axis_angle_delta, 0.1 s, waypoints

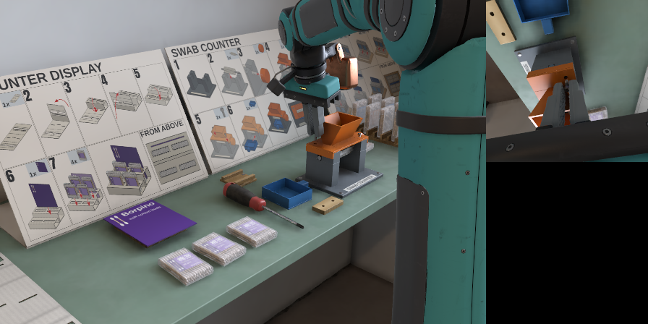R 626 -380 122, 3 -24 -97, 99 13 0, 8. Camera -125 416 500, 72 -58 -39, -62 -78 0

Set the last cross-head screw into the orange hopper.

position: 0.0 0.0 -0.6; rotation: -0.19 -0.04 0.98 0.5; gripper: 0.0
